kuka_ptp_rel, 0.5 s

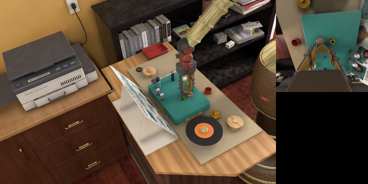R joints 26 19 31 90 0 40 -106, 550 -253 98, 1 0 -100, 98 -18 1, 38. Torso joints 269. Camera 1277 581 1207, -33 -63 -71, -81 57 -13

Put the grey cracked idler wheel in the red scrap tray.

PTP_REL {A1 0.00, A2 -0.42, A3 -0.27, A4 0.07, A5 0.00, A6 0.59, A7 0.00}
GRIP(29.2)
